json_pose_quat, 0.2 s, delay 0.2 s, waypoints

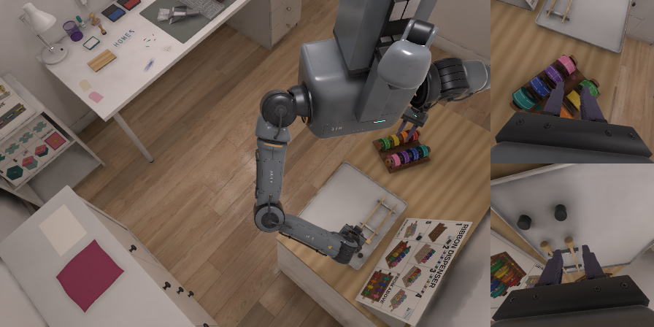R 313 25 68, -32 40 -86, -78 -63 0, 38. L -63 334 127, 44 -39 -81, -67 -75 0, 33. Base. Camera 605 -348 1472, -44 -2 -90, 14 99 -9
{"right": {"position": [0.313, 0.025, 0.068], "rotation": [0.116, -0.870, 0.413, 0.241], "gripper": 0.038}, "left": {"position": [-0.063, 0.334, 0.127], "rotation": [0.110, 0.889, -0.340, 0.287], "gripper": 0.033}, "base": [0.000, 0.000, 0.000]}

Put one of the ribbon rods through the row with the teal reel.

{"right": {"position": [0.312, 0.024, 0.067], "rotation": [0.117, -0.871, 0.413, 0.240]}, "left": {"position": [-0.064, 0.333, 0.126]}, "base": [0.008, 0.010, -0.008]}
